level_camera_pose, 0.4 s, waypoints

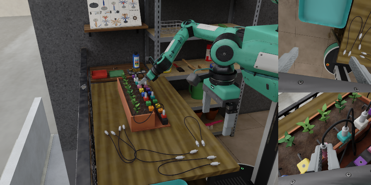R -3 607 1356, -70 68 22, 31 0 95, 12. L 214 370 555, 0 100 0, -20 0 98, 110. Base. Camera 1569, -1 45 89, 100 2 0
R499652589430568522531500595012 L553593389500600500480500598110 B500500500

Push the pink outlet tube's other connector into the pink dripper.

R499651589432570522531500595000 L553592389500600500480500598110
